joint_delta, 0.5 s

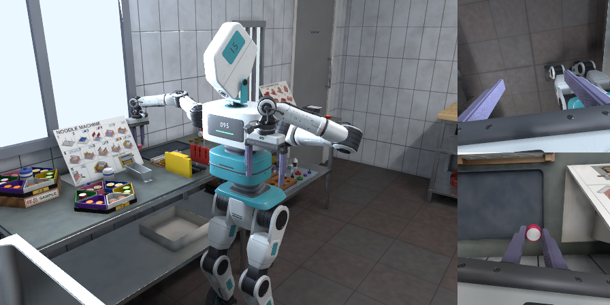R joints 78 120 -93 55 -78 83 -146, 15 -800 935, 0 0 -100, 98 -18 0, 33. L joints 123 76 -90 127 117 -111 55, 300 320 1106, 0 0 -100, 0 -100 0, 128. Torso joints 374. Base. Camera 1336 1031 1626, -72 -61 -32, -65 76 0

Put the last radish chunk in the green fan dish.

R464506571498492544500499
